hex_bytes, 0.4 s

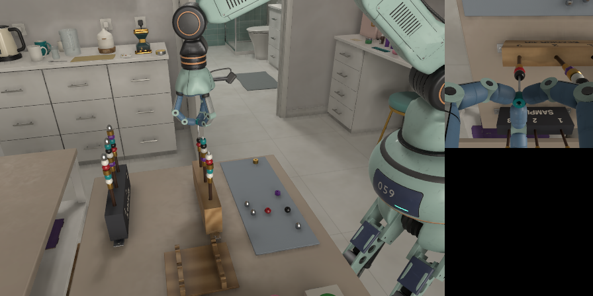R -73 365 796, 0 100 0, -32 0 -95, 9, tips 0 -13 131, 12 6 131, -11 6 131. Base. Camera 562, -1 48 88, 100 3 0

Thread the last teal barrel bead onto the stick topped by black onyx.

801801822800800800FFF800800800800800800800800800800800800
